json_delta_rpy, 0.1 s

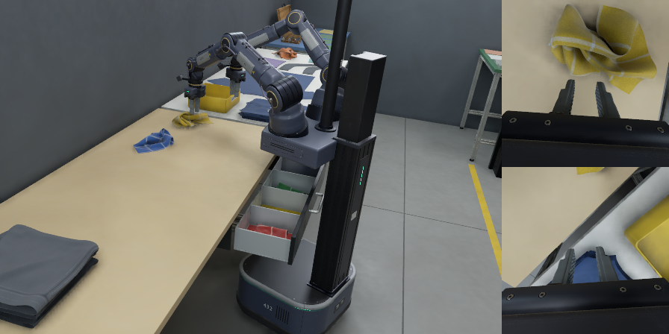R 577 -146 942, 0 0 -100, 95 -31 0, 30. L 640 73 881, 0 0 -100, 12 -99 0, 30. Base. Camera -880 1708 1633, 52 -74 -42, -79 -61 8

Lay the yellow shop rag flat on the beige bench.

{"left": {"position": {"x": 0.5, "y": -0.7, "z": -2.9}, "rotation": {"roll": 0.0, "pitch": 0.0, "yaw": 0.3}}}
